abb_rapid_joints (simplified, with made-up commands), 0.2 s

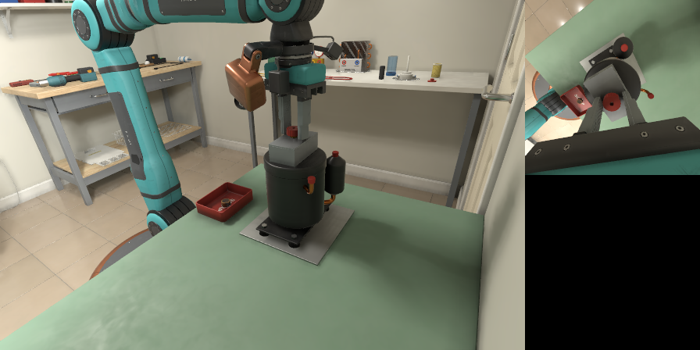R joints 21 -13 106 0 87 108, 493 -164 218, -1 0 -100, 78 -62 -1, 36. Camera 572 -703 407, -24 86 -46, 97 23 -7
MoveAbsJ [20.9,-12.8,106.2,0.2,86.9,107.6], v10, fine, tool0;
g_MoveTo 36.3;

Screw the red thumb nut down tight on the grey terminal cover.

MoveAbsJ [20.8,-13.0,106.3,-0.2,86.6,73.3], v10, fine, tool0;
